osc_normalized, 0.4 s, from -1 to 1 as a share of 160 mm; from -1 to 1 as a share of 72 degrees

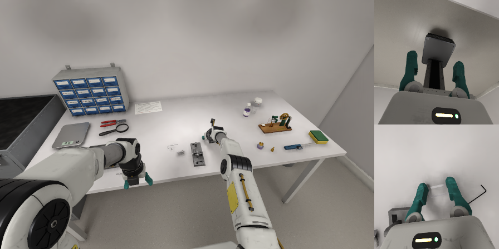R 746 -268 767, 64 2 -77, 4 -100 0, 36. L 387 110 927, 0 0 -100, 0 -100 0, 72. Camera 27 -15 1493, 76 -13 -64, -17 -99 0

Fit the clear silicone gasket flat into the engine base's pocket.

[-0.071, 0.004, 0.001, -0.006, 0.031, -0.006, 0.00, 0.000, 0.000, 0.000, 0.000, 0.000, 0.000, -1.00]
